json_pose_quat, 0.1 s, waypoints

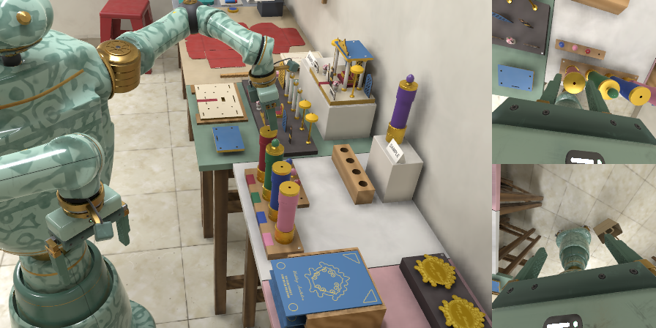R 434 -96 284, 0 0 -100, 0 -100 0, 110. L 318 533 221, 14 18 -97, 78 -62 0, 47. Base. Camera 990 -367 941, -51 60 -61, 75 66 4
{"right": {"position": [0.434, -0.096, 0.284], "rotation": [0.000, 1.000, 0.000, -0.001], "gripper": 0.110}, "left": {"position": [0.318, 0.533, 0.221], "rotation": [0.048, -0.895, -0.431, -0.103], "gripper": 0.047}, "base": [0.000, 0.000, 0.000]}

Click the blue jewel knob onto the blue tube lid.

{"left": {"position": [0.321, 0.571, 0.231], "rotation": [0.054, -0.893, -0.430, -0.118], "gripper": 0.041}}
